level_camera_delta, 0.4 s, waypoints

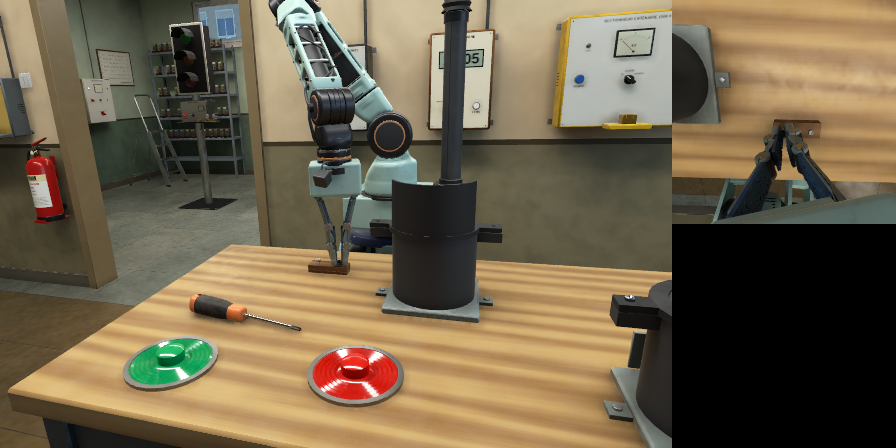R -6 302 817, 1 100 0, -100 1 0, 7. Camera 341, -1 28 96, 100 4 0

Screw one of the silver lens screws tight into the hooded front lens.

R509432488500459500493
